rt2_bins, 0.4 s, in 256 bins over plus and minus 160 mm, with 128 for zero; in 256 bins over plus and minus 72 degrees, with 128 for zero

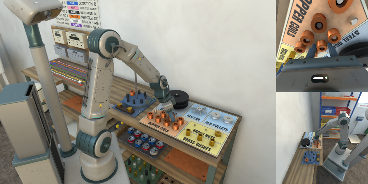R 473 144 31, 33 -6 -94, 17 99 0, 42. Base. Camera 78 -622 668, 23 84 -49, 96 -29 -4

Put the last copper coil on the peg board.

0 128 128 144 128 128 128 157 128 128 128
